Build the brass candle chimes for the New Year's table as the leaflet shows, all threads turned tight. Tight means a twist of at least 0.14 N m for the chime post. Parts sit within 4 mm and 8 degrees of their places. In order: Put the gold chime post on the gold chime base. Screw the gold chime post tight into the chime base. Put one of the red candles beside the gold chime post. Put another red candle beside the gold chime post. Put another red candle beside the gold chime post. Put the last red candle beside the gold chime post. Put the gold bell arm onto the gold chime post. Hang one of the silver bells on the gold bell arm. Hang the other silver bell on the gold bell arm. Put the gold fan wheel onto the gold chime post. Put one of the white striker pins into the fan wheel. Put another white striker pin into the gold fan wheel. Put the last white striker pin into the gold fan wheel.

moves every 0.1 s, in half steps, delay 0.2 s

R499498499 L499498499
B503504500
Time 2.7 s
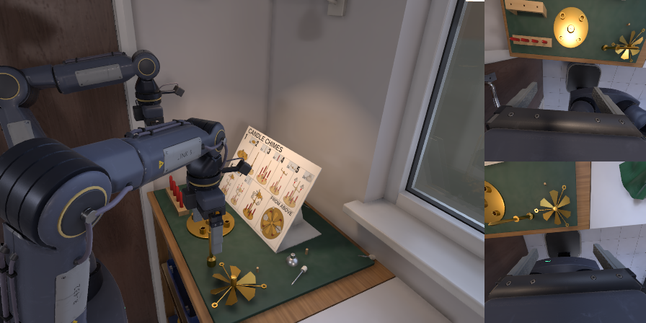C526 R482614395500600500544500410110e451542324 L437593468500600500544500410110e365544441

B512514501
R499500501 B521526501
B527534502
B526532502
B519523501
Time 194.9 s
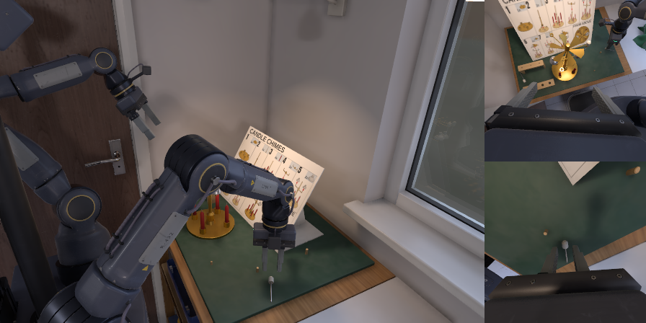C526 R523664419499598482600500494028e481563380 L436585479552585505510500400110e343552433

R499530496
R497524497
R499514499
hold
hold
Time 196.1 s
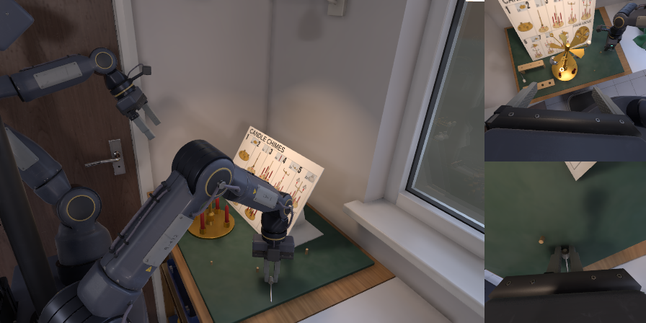C526 R523672419499598482600500494014e483567383 L436585479552585505510500400110e343552433

hold
R500480500
R500458500
R497438508504498499500
R496426521510496499500
R496420547521494499500
R494422568531490500500
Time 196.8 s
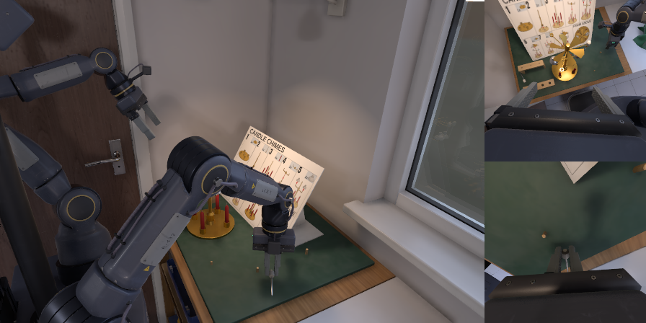C526 R523665420499599483600500494014e481563380 L436585479552585505510500400110e343552433

R492422579535488501500e487482479
R492420582537490500500e490484482
R490420581537490500500
R490420581537490503500
R490418581537488503500
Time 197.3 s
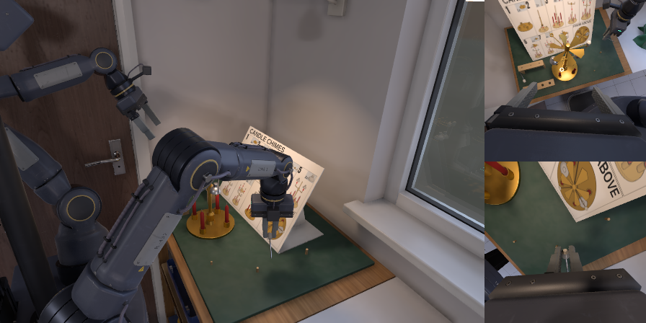C526 R522644437500600509600500503014e477557374 L436585480552585505510500400110e343552433

R490420578537488503500
R490418578535490504500
R489418579535490504500
R486418579537490506500
R483418576538490507500
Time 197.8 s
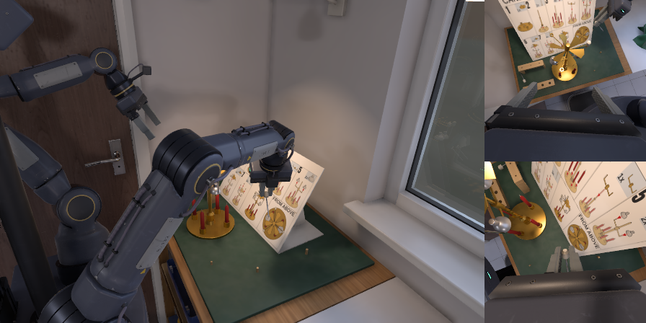C526 R519622459495591541599500513014e479557371 L436585479552585505510500400110e343552433

R479424572537488506500
R473430569535488507500
R465436566537490508500
R458446562535490510500
R445454555535490510500
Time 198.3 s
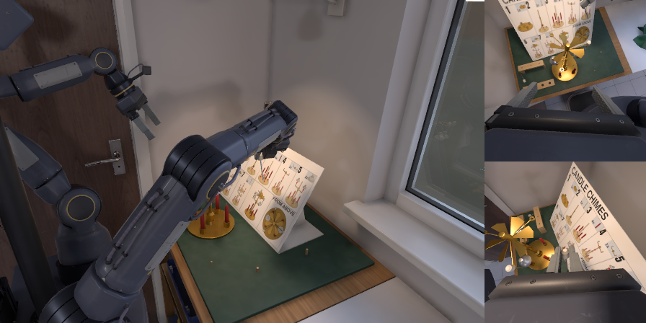C526 R515602480484573567597500523014e483561374 L436585479552585505510500400110e343552433

R435462551535488510500
R428472544534490511500
R422478541534490511500
R429486534530490510500
R441492525524492510500
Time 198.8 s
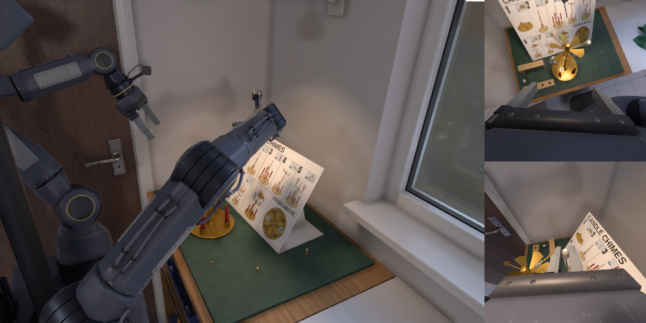C526 R500591495471546584595500532014e486564374 L436585479552585505510500400110e343552433

R459508516516494507500
R475522509510496504500
R489518503
R496506499
hold
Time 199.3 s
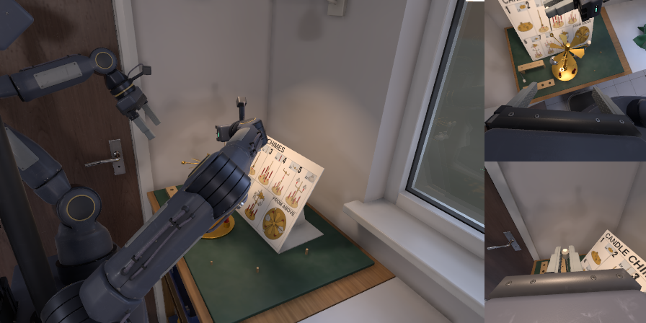C526 R486592502463527589592500538014e491569373 L436585480552585505510500400110e343552433

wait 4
R499498496
hold
hold
hold
R499504496
R497510494
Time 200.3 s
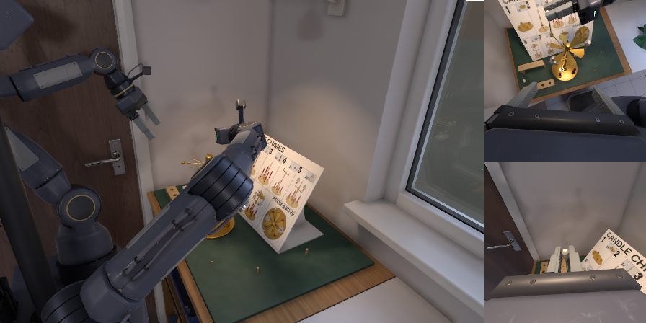C526 R486593502463527589592500538014e492569373 L436585480552585505510500400110e343552433

R497512494
R499514496
R499522496
R499530499
R499538499e511516503
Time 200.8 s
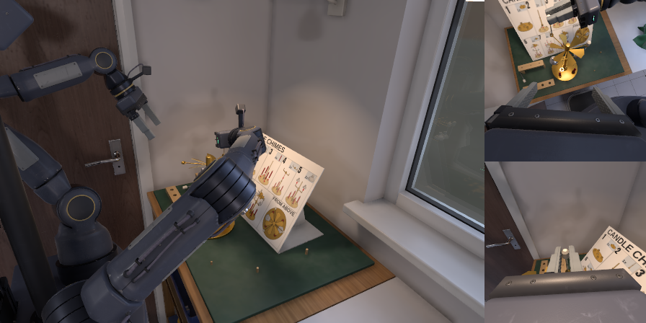C526 R486596501463527589592500538014e493570372 L436585480552585505510500400110e343552433

R499542499e513518501
R499540496e516520501
R499538496e516522501
R500528497e513518501
R499514499e507510501
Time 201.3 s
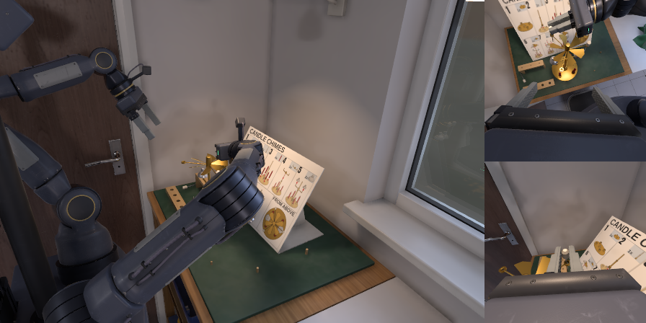C526 R486607501463527589592500538014e496575373 L436585480552585505510500400110e343552433

R497506497e501502501
Re501502501
hold
hold
R499498499501500501513
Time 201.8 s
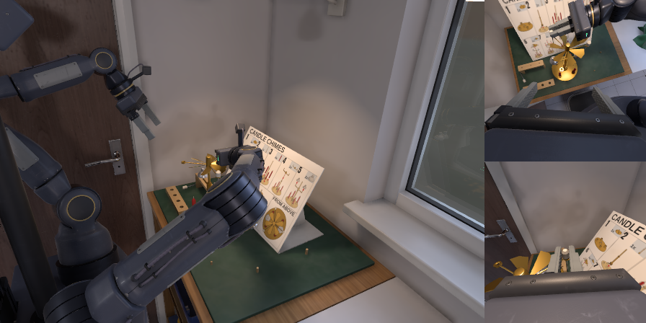C526 R486610501463527589592500538014e498577373 L436585480552585505510500400110e343552433

hold
hold
hold
hold
hold
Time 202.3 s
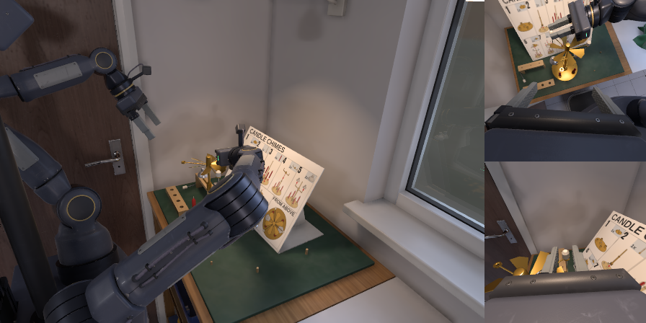C526 R486610501463526589592501538027e499578373 L436585480552585505510500400110e343552433

R503488489 L501512510500498500460
R507478479 L501530524499494501460
R507470473499500499500 L503552542499488504460
R506470472497500497500 L506566557500484506500
R504470470494500497500 L506576565500482506500
R504470467492500497540 L506582568500480506460
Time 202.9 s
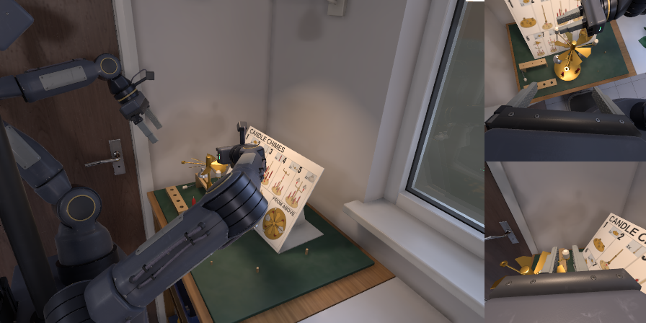C526 R487606498463527589592501538027e498575370 L437591485550586507514499401110e345551434

R501464456484500493540 L504582566500480506460
R499456442477500489540 L506580568500480506460
R499448428470500487540 L504578566500480506460
R500450421467500487540 L506580565500480506473
R501454414466502486540 L506582568497480506500
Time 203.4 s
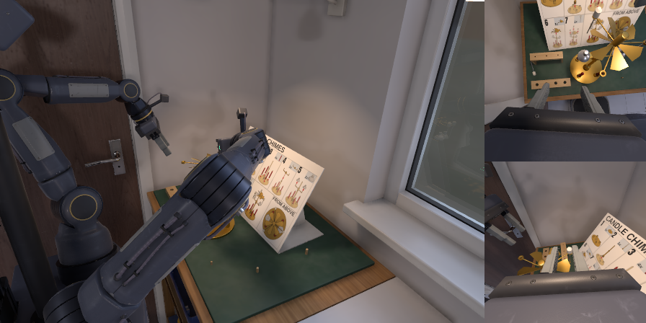C526 R488597487465539585592500538028e489563362 L439613503544589514531500405055e356546443

R500464412465502484540 L507582569497480506500
R500472412463500486540 L507580569497480506500
R501482414463500486532 L507578566499482504500
R501488417466500486500 L507580566499480504500
R500490421467500487500 L506580568499480504500
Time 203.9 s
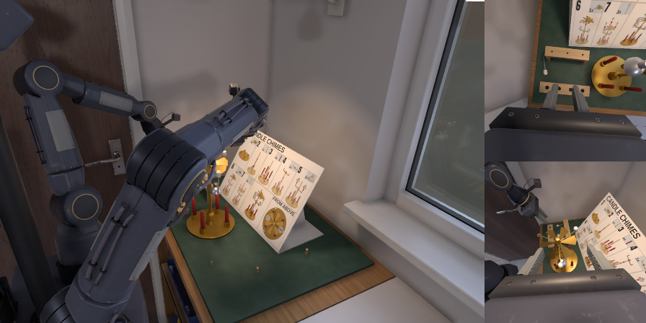C526 R488587466473567569593500537092e473550353 L441635521535592518547499412028e372544460

R500494435473500490500 L506578565497480506500
R501496456482500493500 L504572558499482504500
R499498476 L503560540500488503500
L501540518
L500518506500498500500
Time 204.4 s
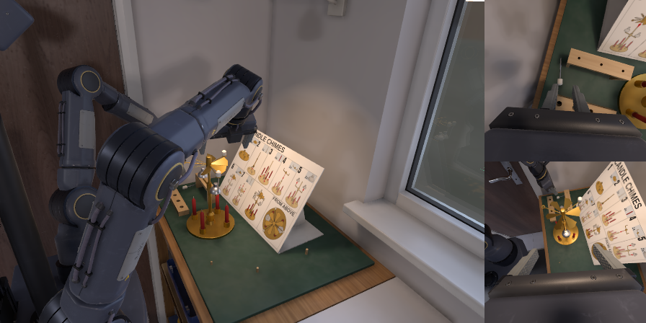C526 R489585448481584550593500536110e467547349 L443656539528594521562500421028e388551480

hold
L500498497
hold
hold
hold
hold
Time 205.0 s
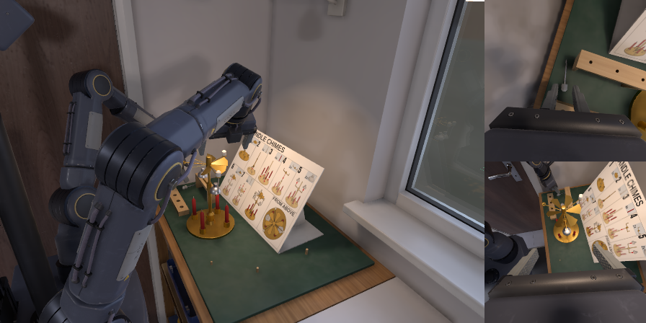C526 R489585447481585549593500536110e466547348 L443662542527594522564500423028e391553484

R500498497499500499500
L500498497
hold
L500498497
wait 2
L499510499
L497524497
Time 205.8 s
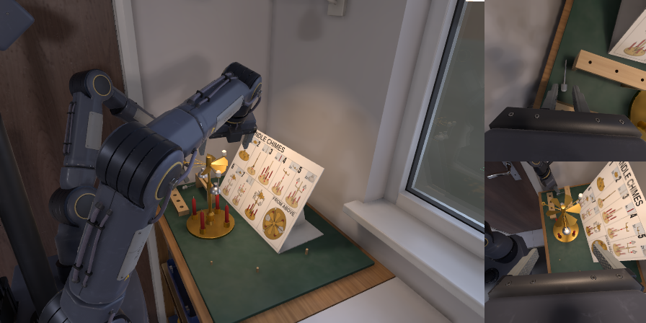C526 R489584447481585549593500536110e466547349 L443662542527594522564500423028e391553484

L497532497
L499532499
L500530497
L499522499
L499512499
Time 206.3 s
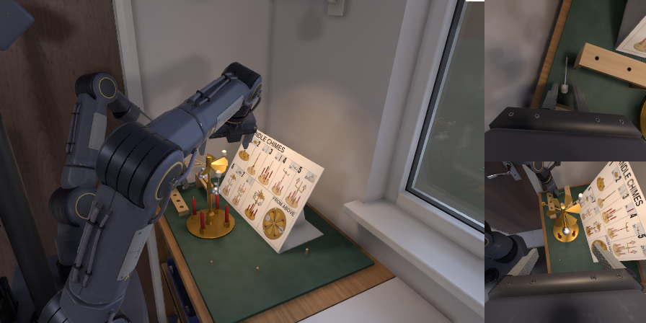C526 R489584447481585549593500536110e466547349 L443668542527594522564500423028e393556487

hold
L500498497
L500498497501500501481
hold
hold
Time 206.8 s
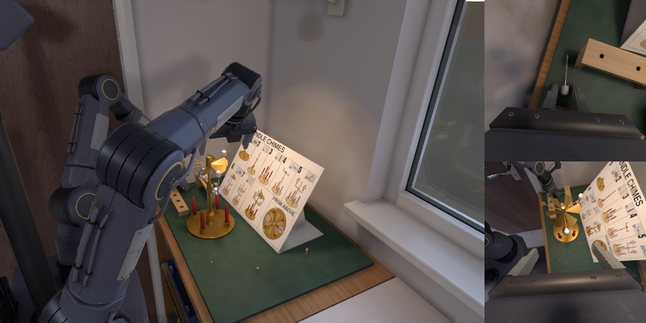C526 R489584447481585549593500536110e466547349 L443672542527594522564500423028e395557489

hold
hold
hold
hold
hold
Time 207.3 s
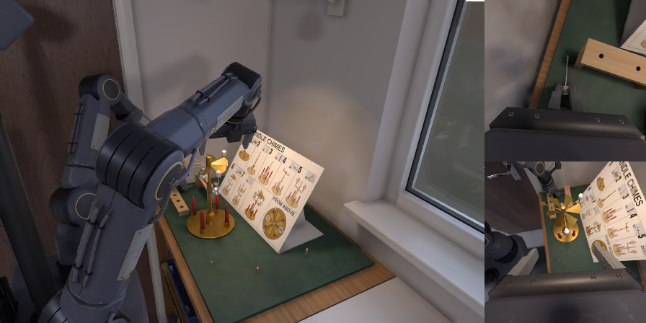C526 R489584447481585549593500536110e466547349 L443672542526594522564500423014e395557489

L499478499
L497460497
L497444494499498501500
L496444490497494503500
L492450486494488506500
L489464480492486508500
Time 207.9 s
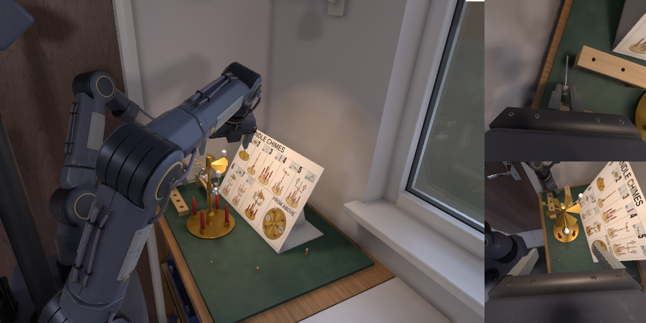C526 R489584447481585549593500536110e466547349 L443664541525594522565500424014e393554485

L489472477490484510500
L487476476489482511500
L486474475489480511500
L486470472486478511500
L486466466483476511500
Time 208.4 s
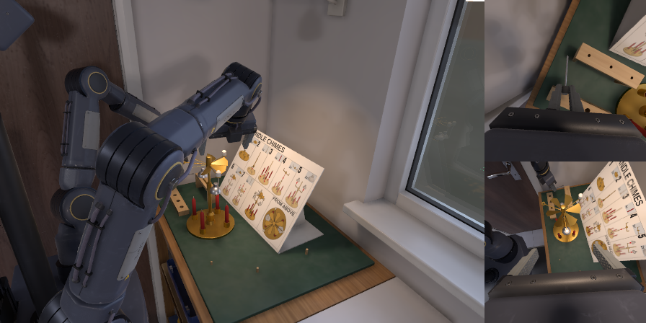C526 R489584447481585548593500536110e467547349 L440655536514598516575500434014e392550478

L484464462480472514500
L487460462479470513500
L491458460477470511500
L494460460477472511500
L497460460476472510500
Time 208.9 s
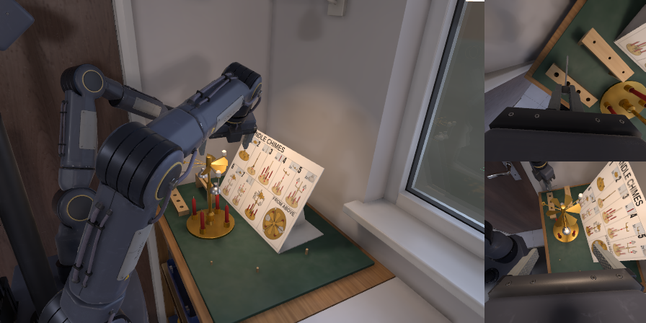C526 R489584447481585549593500536110e467547349 L436647528502600504588500452014e391548475

L501460459475470509500
L503458460476470507500
L504458462475470506500
L507458462475470503500
L510458462475470503500
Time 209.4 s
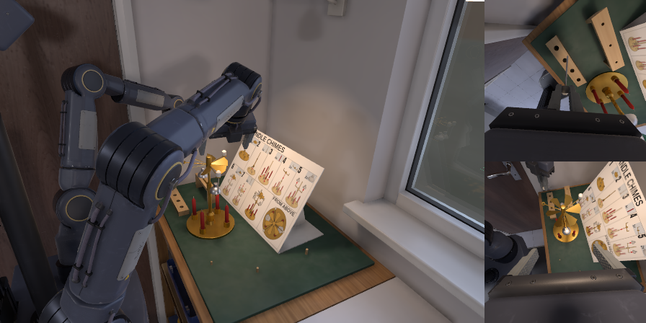C526 R489585447481585549593500536110e467547349 L437635517496598479598500480014e391548474

L510458462476472501500
L513456462475470500500
L514456463475470497500
L516456465475470497500
L516456465476470496500
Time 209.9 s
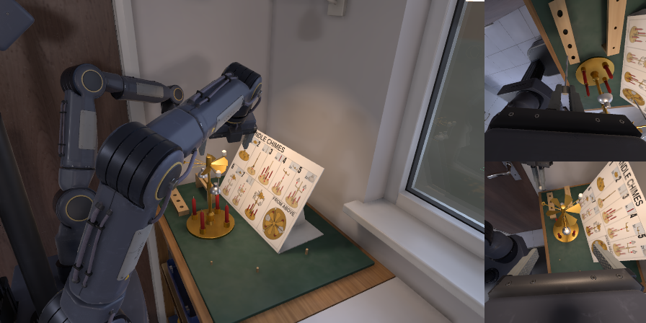C526 R489584447481585549593500536110e466547349 L440624508504590457600500508014e391548474

L517456463476470493500
L518456465475470492500
L518454465475470492500
L520454466476470490500
L518456467477472489500
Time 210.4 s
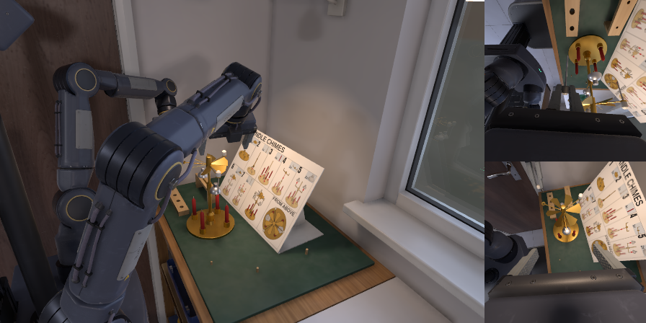C526 R489584447481585549593500536110e466547349 L445612499522577441594500535014e387547472

L518456467479472487500
L518456470480470486500
L517458472482472487500
L516462476484476487500
L513468479487482490500
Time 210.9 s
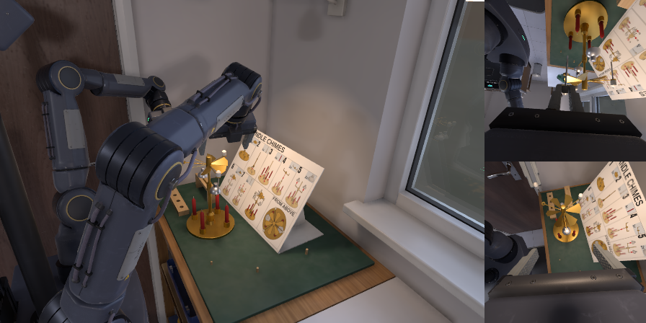C526 R489584447481585548593500536110e467547349 L449602492544563436582500557014e380545467

L510474482490484490500
L508476483490484490500
L508476483490484490500
L510480484493484490500
L508498486494488492500
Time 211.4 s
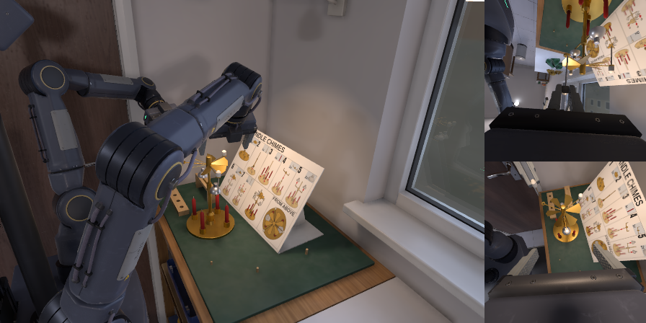C526 R489584447481585549593500536110e467547349 L453594486563549439569500572014e372544461

L506512489494490494500
L503512494
hold
hold
hold
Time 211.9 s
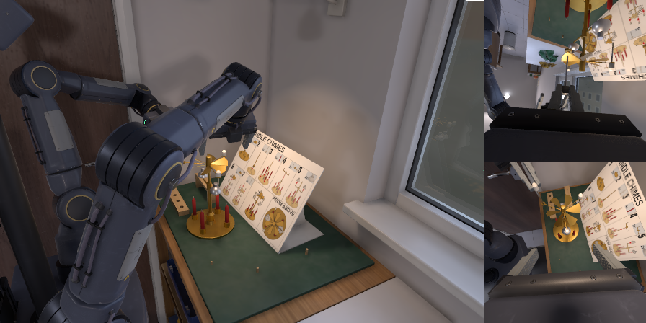C526 R489584447481585549593500536110e467547349 L455594484570543443563500578014e368544458

hold
L497502497499500496500
L497506497496500493500
L497510497497500494500
L499514499
L499520499
L499526499
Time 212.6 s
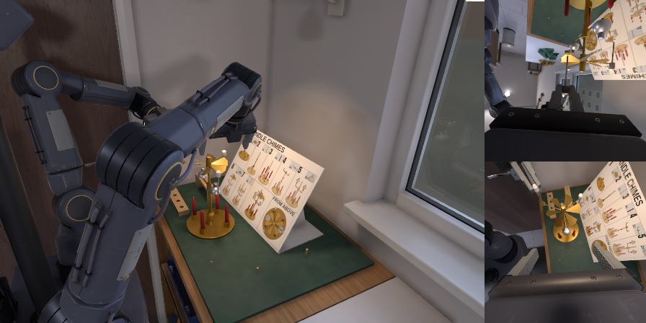C526 R489584447481585549593500536110e467547349 L455595484571540442563500578014e369544459

L499532499
L499538496
L499542496
L499538499
L499530499
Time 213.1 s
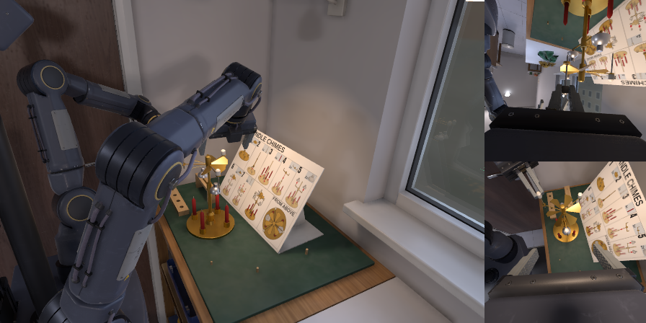C526 R489584447481585549593500536110e467547349 L455602484572540442563500578014e372544461

L499522499
L497516497
L499510499
L500504497
hold
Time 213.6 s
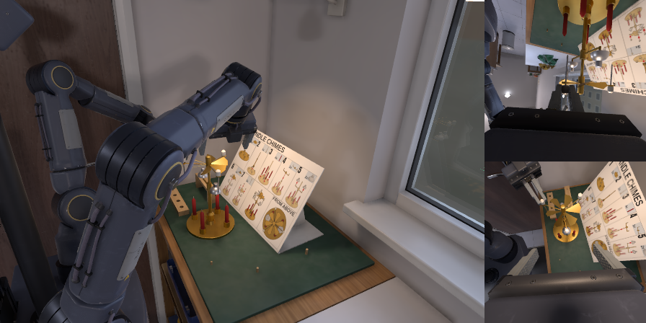C526 R489584447481585549593500536110e467547349 L455611484572540442563500578014e376545464

L499498496499500499500
hold
L499500499
L499500499500500500513
hold
